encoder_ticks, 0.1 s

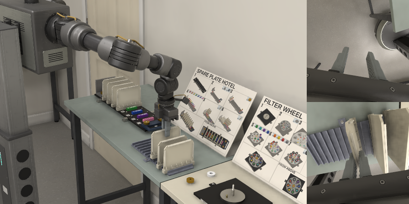R joints 96 96 -118 106 -69 -7 -72, 274 -623 123, 0 0 -100, -18 -98 0, 7. L joints 107 61 -122 127 -72 -3 -70, 394 390 198, 0 0 -100, -68 -73 0, 40. Torso joints 877. Base. Camera -912 -1887 947, 62 70 -37, 75 -66 0
3135,3144,708,3250,1269,1971,1234,7,3267,2737,662,3488,1233,2014,1252,40,877,0,0,2048

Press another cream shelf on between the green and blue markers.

3133,3092,734,3337,1234,1955,1371,0,3266,2736,662,3484,1234,2014,1249,40,877,0,0,2048
